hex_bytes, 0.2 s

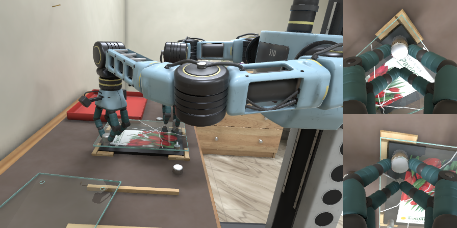R 19 301 743, 0 100 0, 14 0 -99, 20, tips 18 -18 131, 19 18 131, -19 7 127, -19 -8 127. L -151 302 619, 0 100 0, -77 0 63, 19, tips 19 17 130, 19 -18 131, -19 -6 127, -19 6 127. Base. Camera 1118, 2 35 94, 100 -7 0

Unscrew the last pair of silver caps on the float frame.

81A8668077FC808278F6E8008197F38007CD7E68007DB7F38008257F38148627FF7F57FB26AF6A800800800800800800800800800800800800800800800
